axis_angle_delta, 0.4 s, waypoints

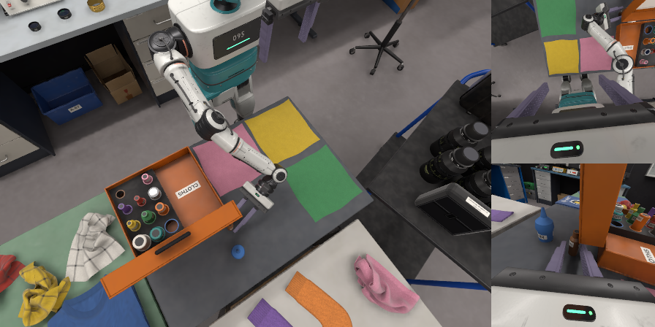R 629 -355 877, 18 -91 -37, -98 -20 0, 35. L 373 -9 1338, 0 0 -100, 0 -100 0, 128. Base. Camera 758 -439 1849, -29 26 -92, 58 81 5

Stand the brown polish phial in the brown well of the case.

right position: 0.0 -0.3 0.0; gripper: 3.1
left position: 0.0 0.0 0.0
base: 0.0 0.0 0.0
